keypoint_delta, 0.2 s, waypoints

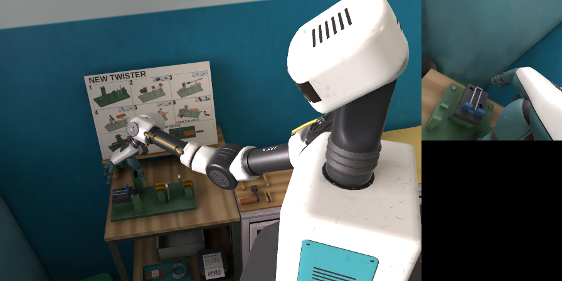R -341 788 890, -4 100 -6, -100 -5 -7, 96, tips 15 -12 123, 24 106 124, 6 106 125, -10 40 66, -22 39 59. Base. Camera 911, -4 59 81, 100 7 0

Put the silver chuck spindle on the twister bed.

R500480501477499496523501500t500518502i500486501m500487500r500500500l500500500 B500500500
